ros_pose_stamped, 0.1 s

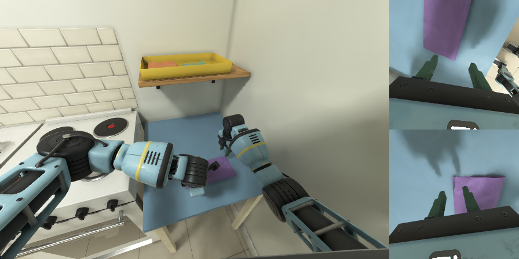R 606 -190 861, 9 1 -100, -92 -38 -9, 38. L 420 -8 887, 34 4 -94, -91 -21 -34, 70. Base. Head -3 40. Camera 149 -4 1407, 76 -4 -64, -5 -100 0
right_pose: {position: {x: 0.6065, y: -0.1896, z: 0.8606}, orientation: {x: -0.831, y: 0.555, z: -0.035, w: 0.032}}
right_gripper: {position: 0.0377}
left_pose: {position: {x: 0.4202, y: -0.0077, z: 0.8874}, orientation: {x: -0.768, y: 0.616, z: -0.123, w: 0.125}}
left_gripper: {position: 0.0698}
base: {forward: 0.0000, left: 0.0000, turn_left: 0.000}
head: {pan: -0.048, tilt: 0.700}

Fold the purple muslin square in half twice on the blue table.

right_pose: {position: {x: 0.6035, y: -0.1860, z: 0.8626}, orientation: {x: -0.852, y: 0.521, z: -0.052, w: 0.019}}
right_gripper: {position: 0.0417}
left_pose: {position: {x: 0.3814, y: -0.0179, z: 0.8859}, orientation: {x: -0.757, y: 0.611, z: -0.166, w: 0.161}}
left_gripper: {position: 0.0768}
